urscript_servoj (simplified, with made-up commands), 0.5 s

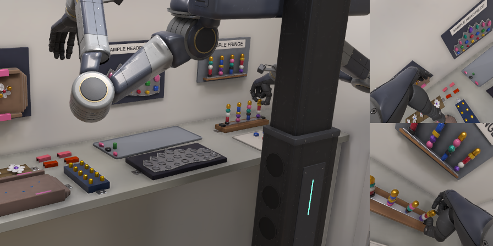R joints 95 60 -97 101 49 -51 16, 457 -402 899, 4 -1 -100, 100 -7 4, 12, tips 17 28 106, 17 67 108, 7 43 74, -10 40 65, -22 39 58. L joints 91 69 -43 116 79 -104 10, 354 401 1149, 0 0 -100, -100 0 0, 96, tips 15 12 123, 21 -106 124, 4 -106 125, -13 -107 122, -28 -104 102. Torso joints 625. Base. Camera -941 947 1434, 77 -55 -31, -57 -82 6
right: servoj([1.6521, 1.0434, -1.6982, 1.7568, 0.8551, -0.8891, 0.2730])
right: rq_move(222)
right: set_thumb([0.017, 0.028, 0.106])
right: set_index([0.017, 0.067, 0.108])
right: set_middle([0.007, 0.043, 0.074])
right: set_ring([-0.010, 0.040, 0.065])
right: set_little([-0.022, 0.039, 0.058])
left: servoj([1.5904, 1.2096, -0.7497, 2.0248, 1.3835, -1.8196, 0.1734])
left: rq_move(0)
left: set_thumb([0.015, 0.012, 0.123])
left: set_index([0.021, -0.106, 0.124])
left: set_middle([0.004, -0.106, 0.125])
left: set_ring([-0.013, -0.107, 0.122])
left: set_little([-0.028, -0.104, 0.102])
set_torso([0.625])
set_base([0.000, 0.000, 0.0000])

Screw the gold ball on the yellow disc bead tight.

right: servoj([1.5188, 1.1522, -1.6045, 1.4028, 1.7222, -1.0183, -0.9634])
right: rq_move(244)
right: set_thumb([0.018, 0.033, 0.106])
right: set_index([0.018, 0.059, 0.108])
right: set_middle([0.006, 0.043, 0.073])
right: set_ring([-0.010, 0.040, 0.066])
right: set_little([-0.021, 0.039, 0.060])
left: servoj([1.5896, 1.2100, -0.7503, 2.0244, 1.3827, -1.8194, 0.1737])
set_base([0.000, 0.000, -0.0002])
